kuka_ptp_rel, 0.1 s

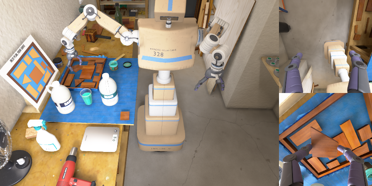R joints 27 130 -76 90 -46 35 -74, 44 -706 111, 0 0 -100, -81 59 0, 69, tips 0 -45 146, 0 41 147. L joints 135 -5 -147 52 -78 70 -140, 470 199 284, 0 0 -100, 0 -100 0, 126, tips 0 75 146, 0 -74 147. Torso joints 534. Base. Camera 1243 -157 1056, -69 -3 -72, -2 100 -3

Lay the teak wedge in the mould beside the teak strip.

R: PTP_REL {A1 1.57, A2 -0.02, A3 -1.11, A4 -0.99, A5 -0.88, A6 0.23, A7 3.87}
R: GRIP(54.5)
